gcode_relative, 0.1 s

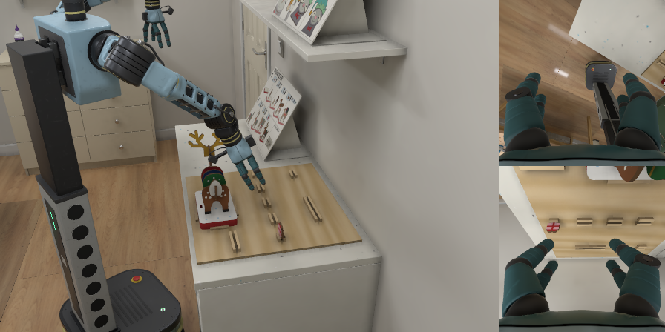R 306 -543 192, 37 -18 -91, 46 89 1, 77, tips 19 -47 131, 19 46 131, -19 47 131, -19 -47 131. L 459 278 428, 0 0 -100, 0 -100 0, 112, tips 19 66 131, 19 -66 131, -19 -66 131, -19 66 131. Base. Camera -449 -1502 878, 54 70 -47, 78 -62 -2

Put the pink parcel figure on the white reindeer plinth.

T1 G91 G1 X0.4 Y-17.0 Z-19.7 A-1.2 B-2.2 C0.0 S77.5
T2 G91 G1 X0.1 Y-0.3 Z0.0
